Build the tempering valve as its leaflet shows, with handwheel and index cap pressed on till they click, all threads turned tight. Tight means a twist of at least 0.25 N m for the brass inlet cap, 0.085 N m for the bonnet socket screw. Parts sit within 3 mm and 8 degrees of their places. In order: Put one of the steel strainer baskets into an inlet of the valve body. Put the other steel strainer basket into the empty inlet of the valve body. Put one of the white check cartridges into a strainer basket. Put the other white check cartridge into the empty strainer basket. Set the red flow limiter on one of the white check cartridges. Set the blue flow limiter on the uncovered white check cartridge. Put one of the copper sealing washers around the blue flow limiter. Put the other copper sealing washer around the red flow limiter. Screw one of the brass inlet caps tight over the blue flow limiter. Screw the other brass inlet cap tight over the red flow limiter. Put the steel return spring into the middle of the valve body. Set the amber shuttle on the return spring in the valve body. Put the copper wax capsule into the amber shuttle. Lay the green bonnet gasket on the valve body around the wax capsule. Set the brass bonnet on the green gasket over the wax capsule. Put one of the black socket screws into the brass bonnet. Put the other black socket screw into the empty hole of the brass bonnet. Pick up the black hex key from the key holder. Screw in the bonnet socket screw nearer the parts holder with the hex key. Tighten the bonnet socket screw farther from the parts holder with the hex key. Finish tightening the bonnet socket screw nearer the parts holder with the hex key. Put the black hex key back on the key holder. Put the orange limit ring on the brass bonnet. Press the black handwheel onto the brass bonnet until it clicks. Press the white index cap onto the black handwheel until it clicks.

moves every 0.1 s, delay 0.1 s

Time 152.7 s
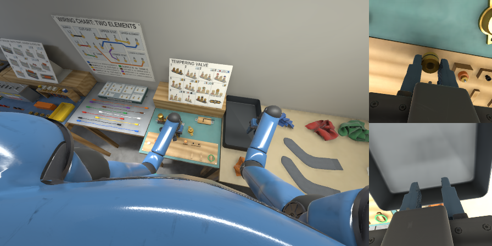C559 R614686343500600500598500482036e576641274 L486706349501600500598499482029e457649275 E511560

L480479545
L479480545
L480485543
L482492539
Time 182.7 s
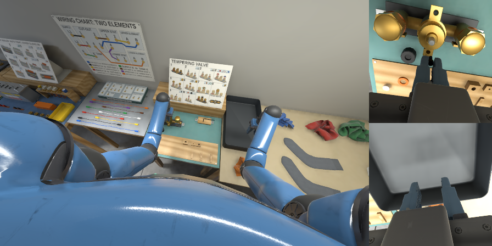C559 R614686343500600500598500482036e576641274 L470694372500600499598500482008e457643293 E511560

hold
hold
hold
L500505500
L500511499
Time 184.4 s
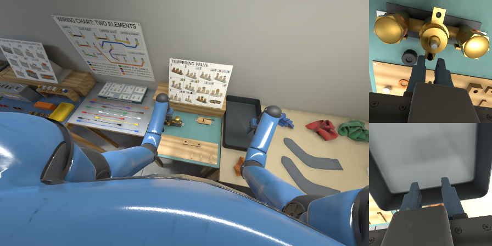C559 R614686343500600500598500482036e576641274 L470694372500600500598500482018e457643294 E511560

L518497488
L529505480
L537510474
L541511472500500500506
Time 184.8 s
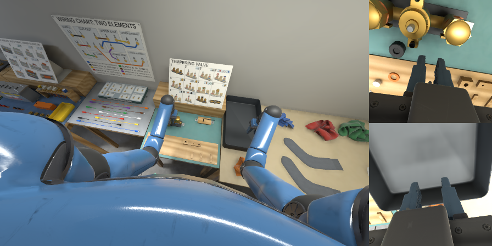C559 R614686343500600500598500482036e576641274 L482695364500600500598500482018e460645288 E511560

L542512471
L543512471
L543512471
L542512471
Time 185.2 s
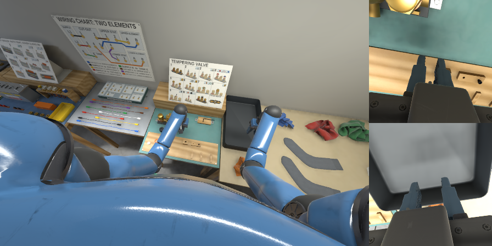C559 R614686343500600500598500482036e576641274 L501700352499600500598501482024e464646281 E511560

L542512471
L542512471
L541511472
L538510474
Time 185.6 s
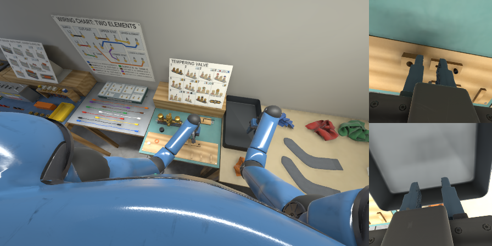C559 R614686343500600500598500482036e576641274 L519706339499600500598501482024e468646278 E511560

L530508480
L520505486
L510502493
hold
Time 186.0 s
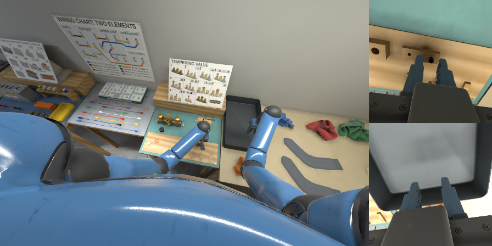C559 R614686343500600500598500482036e576641274 L529708333499600500598501482024e471646277 E511560

L500500500
hold
L500501500
L499507500
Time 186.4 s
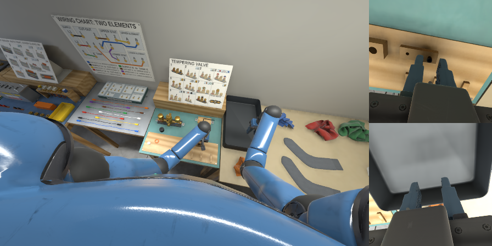C559 R614686343500600500598500482036e576641274 L529708333500600500598500482024e471646278 E511560

L499513500
L500513499
L500510499
L500505500
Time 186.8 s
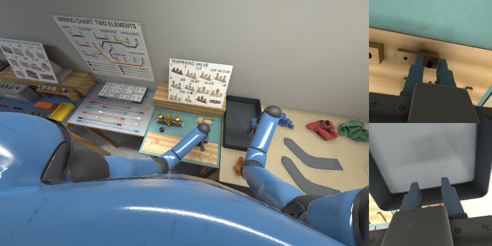C559 R614686343500600500598500482036e576641274 L529713332500600500598500482024e471646278 E511560

hold
hold
L500500500500500499483
hold
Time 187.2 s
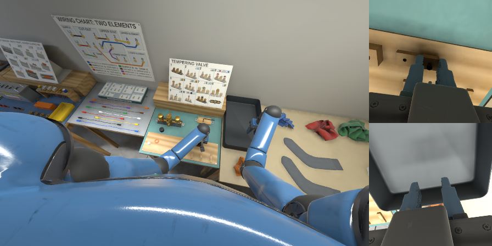C559 R614686343500600500598500482036e576641274 L529714333500600500598500482024e472646278 E511560

hold
hold
hold
hold
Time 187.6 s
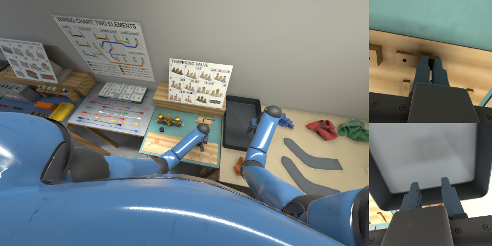C559 R614686343500600500598500482036e576641274 L529714333501600500598499482009e471646278 E511560

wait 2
L499490500
L497482503
L488480512
L479481521
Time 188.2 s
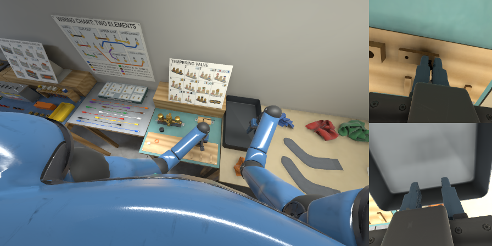C559 R614686343500600500598500482036e576641274 L528710333501600500598499482009e471646277 E511560

L472483529
L468484535
L466484536
L466484536
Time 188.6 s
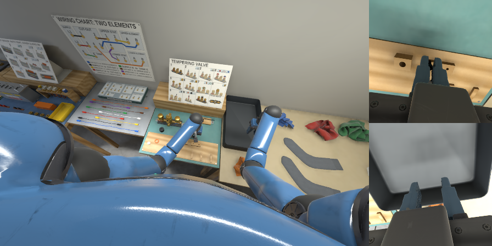C559 R614686343500600500598500482036e576641274 L515702347501600500598499482009e468645283 E511560

L466484535
L467484535
L467485535
L466485536
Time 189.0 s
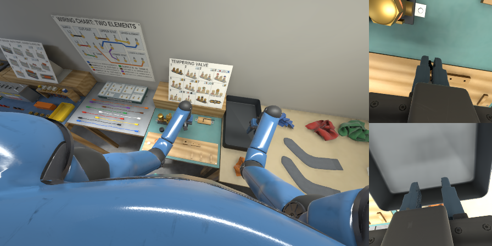C559 R614686343500600500598500482036e576641274 L500695363501600500598499482009e466643292 E511560

L465487536
L466491537
L467494536
L468496534
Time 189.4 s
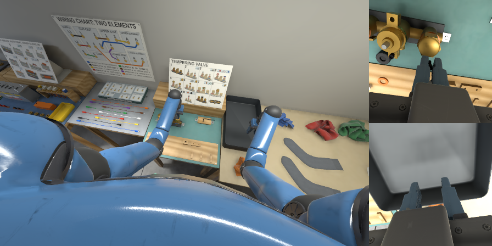C559 R614686343500600500598500482036e576641274 L487690377501600499598499482009e464639301 E511560

L473501527
L480506520
L488512513
L494515507
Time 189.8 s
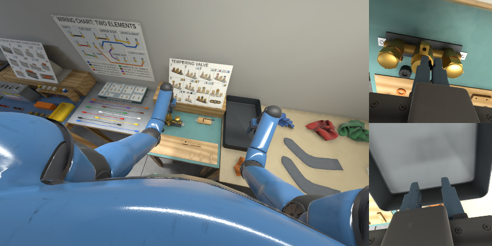C559 R614686343500600500598500482036e576641274 L475691389501600499598499482009e461633311 E511560

L497510503
hold
hold
hold
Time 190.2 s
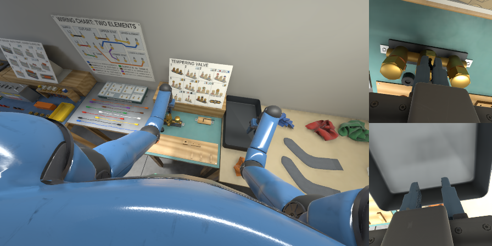C559 R614686343500600500598500482036e576641274 L473695391501600500598499482009e460632313 E511560

L501505498
L501510498
L501511498
L500509499500500500509
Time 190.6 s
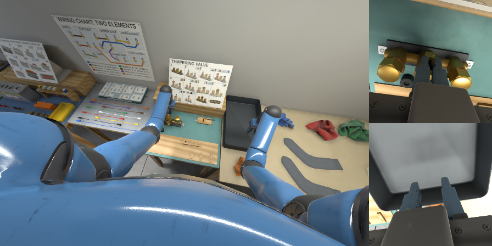C559 R614686343500600500598500482036e576641274 L473699391501600500598499482009e460632312 E511560

hold
hold
L501501499
hold
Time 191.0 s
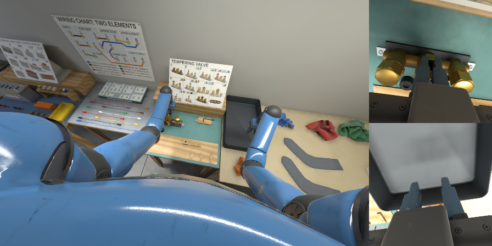C559 R614686343500600500598500482036e576641274 L473700390500600500598499482018e460632312 E511560

hold
hold
hold
R488500508501495500500 L500490500
R475501516502488499500 L501480498
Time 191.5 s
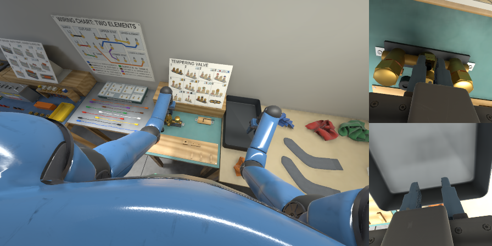C559 R613686343500600500598500483036e576641274 L473700390501600499598499482018e460632312 E511560

R464501523503480499500 L505479490
R457501528504473498500 L510483480500500499500
R455501530505467497500 L519489468500498493500
R454501530505463497500 L527493458499496485513
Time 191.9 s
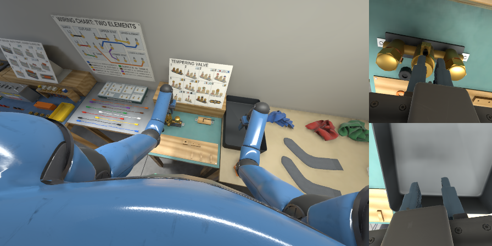C559 R599687352501600504599498510036e571641276 L475692386501600500598499482018e460635307 E511560

R455501529505462496500 L531497451498495478500
R456501529506462495500 L533494452498493474500
R457501529505463495500 L533488452496492471500
R458501528505465494500 L532481453496493470500
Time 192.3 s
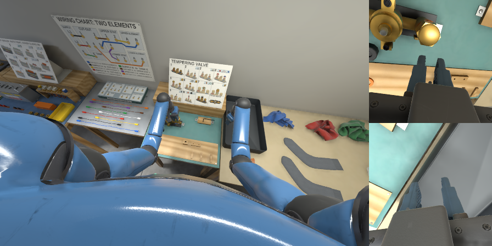C559 R579687366503599513577490562036e564640280 L488689367530595500595470490018e457645289 E511560

R465504525504471494500 L530476456496494472500
R474508520503478495500 L527475460495495476500
R482516517503481496500 L521479469496497483500
R488523515502483497500 L514486479498498490500
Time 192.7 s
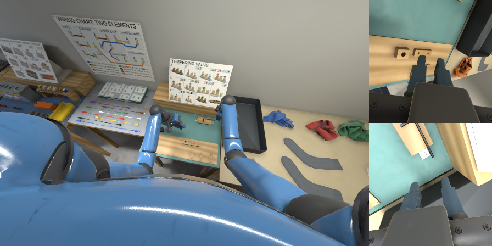C559 R564690376504598520541480589036e559638285 L502680348565576500576435501023e453649270 E511560

R495533513502486497500 L508493489499499495500
R500538511502489497500
R502534508501493498500
R502524506
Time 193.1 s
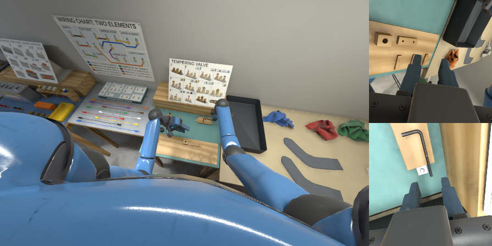C559 R560703382504597523519476595036e558635290 L505676342572570500570428503031e452650265 E511560

R501512502
R501503500
hold
hold
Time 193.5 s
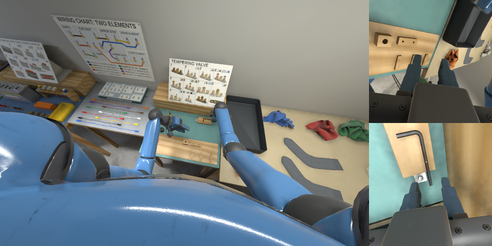C559 R561710384504597524517476596036e558633292 L505676342572570499570428503031e452650264 E511560

R500509502500500500478
R500518504500501500500
R501517504
R501511503
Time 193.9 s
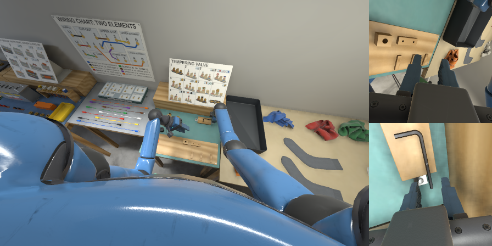C559 R561715385505597524518476595024e558629297 L505676342572570499570428503031e452650265 E511560

R500506501
hold
hold
R500501500500500500487
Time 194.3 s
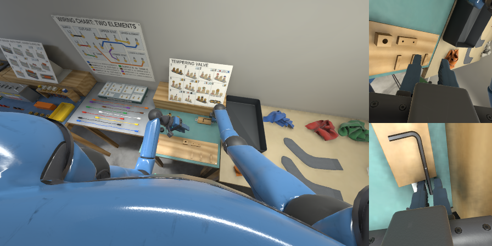C559 R561717386505597524518476595013e558628298 L505676342572570499570428503031e452650265 E511560

hold
hold
hold
hold
hold
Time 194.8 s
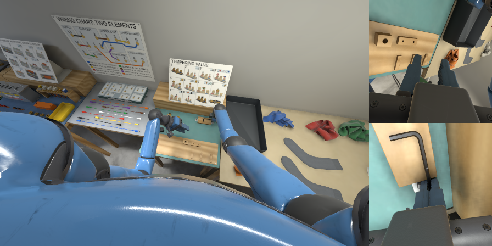C559 R561717386505597524518476595004e558628298 L505676342572570499570428503031e452650265 E511560

hold
hold
R500491498
R499481495
R497477491500500501500
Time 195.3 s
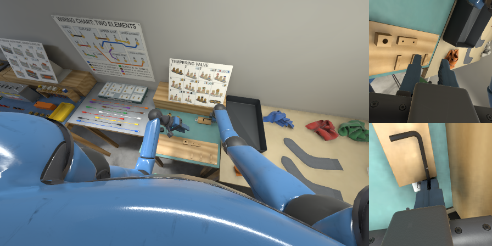C559 R561716385505597524518476595004e558629297 L505676342572570499570428503031e452650264 E511560

R494476488500500502500
R488479481502499505500
R481483475505499509500
R475487469507499514500
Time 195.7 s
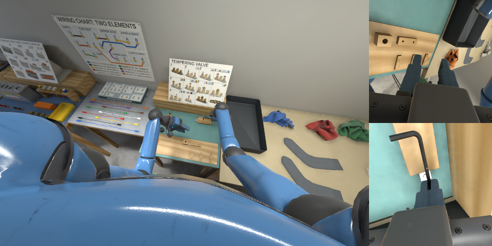C559 R557705378499596526519474595004e558640281 L505676342572570499570428503031e452650265 E511560

R471488465508498518500
R469489462509498522500
R467489462510498524500
R466488462510497524500
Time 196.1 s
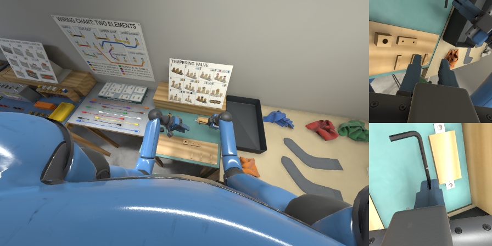C559 R546700365476590536524469592004e558647264 L505676342572570499570428503031e452650265 E511560

R466488463509497523500
R466491467507498520500
R467493471506498517500
R473496479504498512500
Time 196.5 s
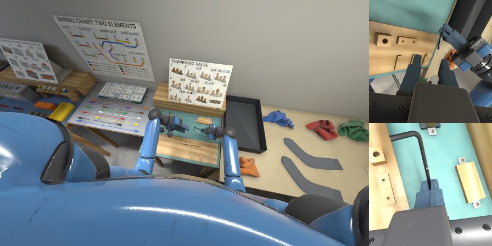C559 R532695349448572545531466589004e558650243 L505676342572570499570428503031e452650265 E511560

R481498487503499507500
R490500494
hold
hold
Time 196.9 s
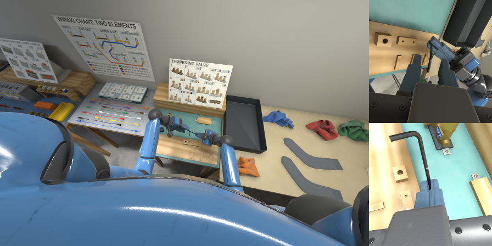C559 R523694342439563548533466588004e558650235 L505676342572570499570428503031e452650265 E511560

hold
L506505500500500500490
L512511499
L514514499
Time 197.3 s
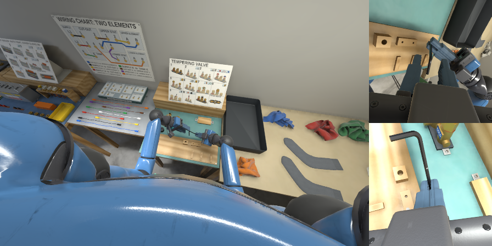C559 R523694342439563548533466588004e558650235 L508678342572570499570428503031e453650265 E511560

L514513500
L512510500
L508507499
L504504499
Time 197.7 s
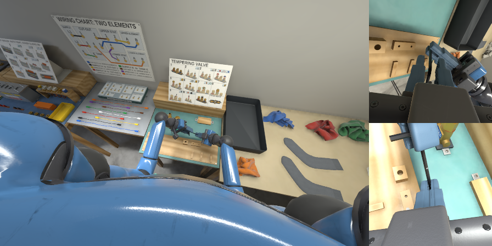C559 R523694342439563548534466588004e557650235 L513683342572570499570428503021e453650265 E511560

hold
hold
L500499500500500500480
hold
L500500500
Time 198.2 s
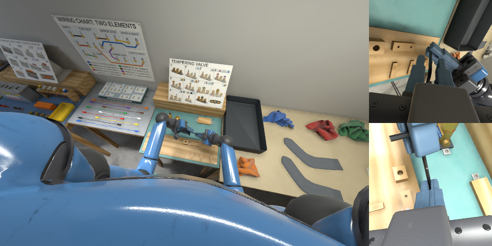C559 R523694342439563548534466588004e557650235 L513683342572570499570428503016e453650265 E511560

hold
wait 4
R500499499500500500514
hold
hold
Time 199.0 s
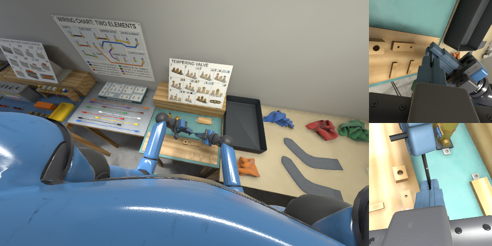C559 R523694342439563548534466588004e557650235 L513683342572570499570428503004e453650265 E511560

hold
R500500500
hold
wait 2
R506493495
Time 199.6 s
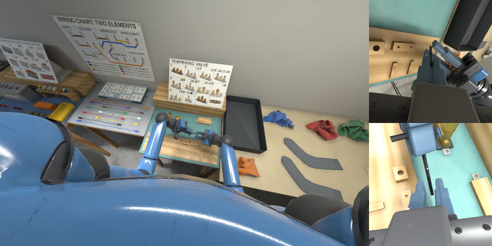C559 R523694342439563548534466588018e557650235 L513683342572570499570428503004e453650265 E511560

R513486490 L498499501499499501500
R514485488 L490498506495495503500
R512487490 L480496513490489507500
R507493495 L472496518482479512500
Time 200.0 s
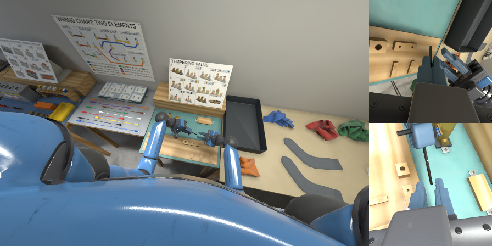C559 R528689339439563548534466588018e557650231 L510683344569572499572431511004e453650267 E511560

R502498499 L468496521477471516500
L467496521476466518500
L467495521478464518500
L468495521481462518500
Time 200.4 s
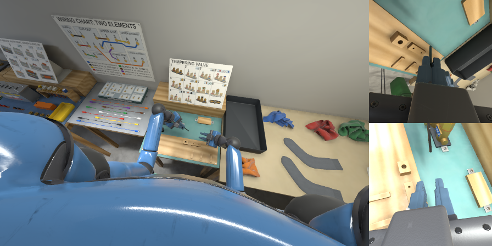C559 R529688338439563548534466588018e557650230 L496681352550586500568461562004e455648277 E511560

L469495521483461519500
L470496522486460518500
L470496524489459518500
L470496526492459518500
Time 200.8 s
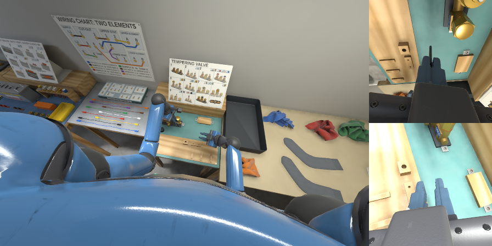C559 R529688338439563548534466588018e557650230 L484679361528596500531491595004e456646285 E511560

L472495526495461517500
L477495522497469514500
L484496516499480509500
L492498508500490504500
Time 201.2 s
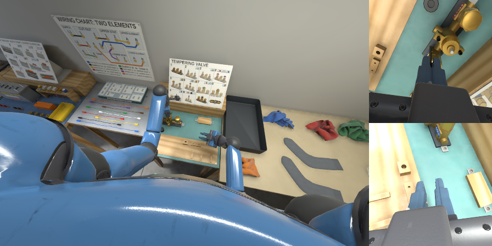C559 R529688338439563548534466588018e557650230 L471677372502600499473501596004e458641297 E511560

hold
hold
L500500500
L500501500500500500500
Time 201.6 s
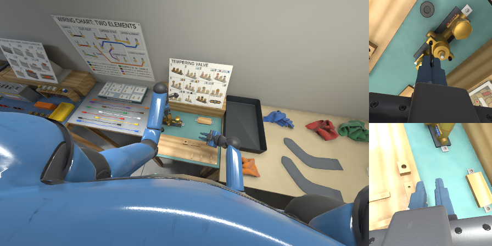C559 R529688338439563548534466588018e557650230 L470677374500600500467500595004e458641298 E511560

L500505500
L499509499500499500500
L499508499
L500505500
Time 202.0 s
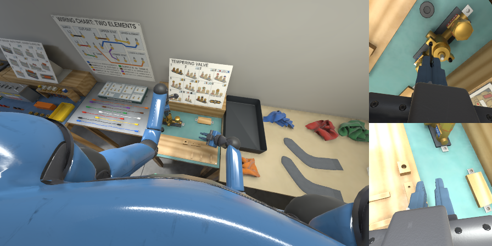C559 R529688338439563548534466588018e557650230 L470680373500600500467500594004e458641297 E511560

L500504500
L500504500
L500503500
L500502500
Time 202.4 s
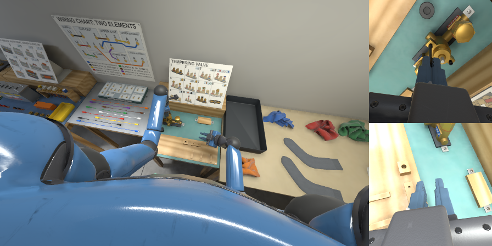C559 R529688338439563548534466588018e557650230 L470682374500600500467500594004e457641297 E511560

L500502500
hold
hold
L500502500500521500500
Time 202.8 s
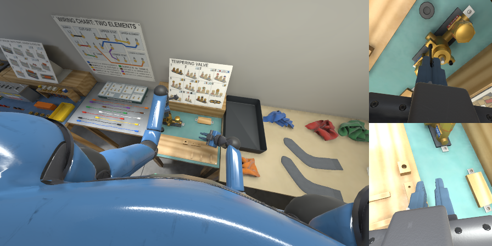C559 R529688338439563548534466588018e557650230 L470682374500600500467500594004e457641297 E511560

L500502500500543500500
L500502500500551500500
L500502500500551500500
L500502500500551500500
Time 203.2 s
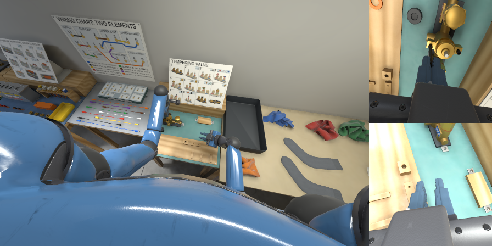C559 R529688338439563548534466588018e557650230 L470682374500600500526500597004e457641297 E511560

L500502500500551500500
L500502500500551500500
L500502500500552500500
L500502500500552500500
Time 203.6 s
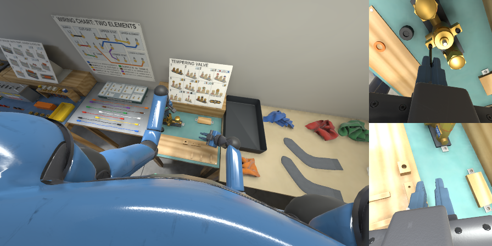C559 R529688338439563548534466588018e557650230 L470682374500600500585500552004e458641297 E511560

L500502500500552500500
L500502501500551500500
L500502501500551500500
L500502501500552500500
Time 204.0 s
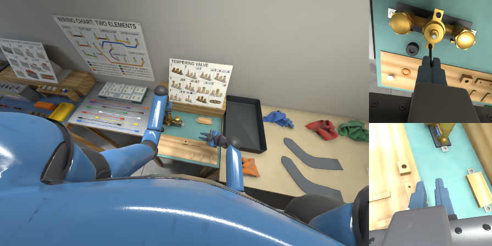C559 R529688338439563548534466588018e557650230 L470682374500600499597500478004e458641297 E511560

L500502501501552499500
L500502501501551499500
L500502501501551500500
L500502501501552500500
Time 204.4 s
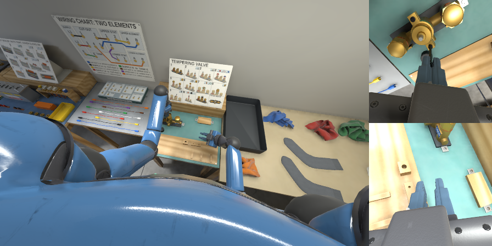C559 R529688338439563548534466588018e557650230 L470682374500600500554500416004e458641297 E511560

L500502501500552500500
L501502501500551500500
L501502500500551500500
L500502500501552499500
